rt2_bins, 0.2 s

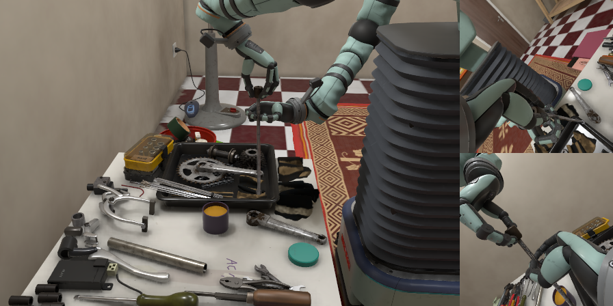R 492 80 605, 37 93 0, 93 -37 0, 0, tips 15 30 90, 16 44 92, 5 38 53. L 486 75 664, -1 0 -100, 98 -19 0, 11, tips 13 -23 104, 17 -44 105, 3 -49 105. Camera 483 937 969, 7 -88 -46, -100 -8 0

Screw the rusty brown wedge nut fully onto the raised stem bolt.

0 128 128 128 128 128 128 254 128 128 128 128 128 128 128 128 128 129 129 128 128 128 45 255 128 128 128 128 128 128 128 128 128
